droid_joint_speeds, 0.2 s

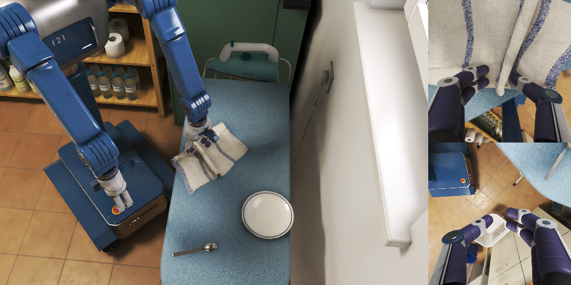R joints 133 -11 80 9 -52 2, 618 -151 1063, 0 0 -100, 100 0 0, 20, tips 0 -19 145, 12 18 146, -12 18 147. L joints 122 -8 98 7 -24 95, 539 186 905, 0 2 -100, 9 -100 -2, 34, tips 0 26 145, 12 -25 146, -12 -25 146. Torso joints 817. Camera 1171 -270 2063, -44 36 -82, 64 77 0

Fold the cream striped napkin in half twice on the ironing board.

[0.00, 0.00, 0.00, 0.00, 0.00, 0.00, 0.84, 0.000, 0.000, 0.000, 0.000, 0.000, 0.000, 0.000, 0.000, 0.000, -0.08, -0.05, -0.31, -0.07, -0.24, 0.06, 0.73, 0.000, 0.000, 0.000, 0.000, 0.000, 0.000, 0.000, 0.000, 0.000, 0.000]
